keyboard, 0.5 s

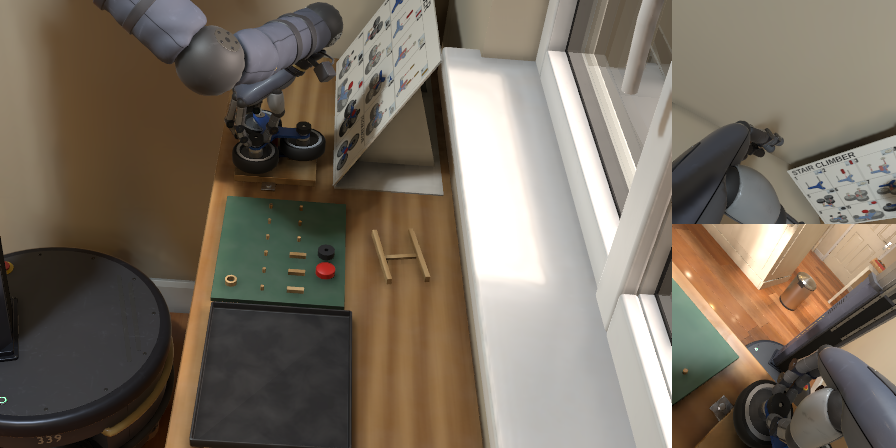R -59 980 1439, 0 100 0, -96 0 -28, 18, tips 15 30 124, 23 63 125, 5 63 125, -10 40 63, -21 39 56. L 102 503 1656, 0 100 0, -97 0 -24, 96, tips 15 12 123, 21 -106 124, 4 -106 125, -13 -107 122, -28 -104 102. Camera 1815, 5 63 78, 100 -8 0

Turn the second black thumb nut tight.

R> e21 x15 thumb 1 1 -1 index -1 -1 0 ring 0 0 -3 little -1 0 -2
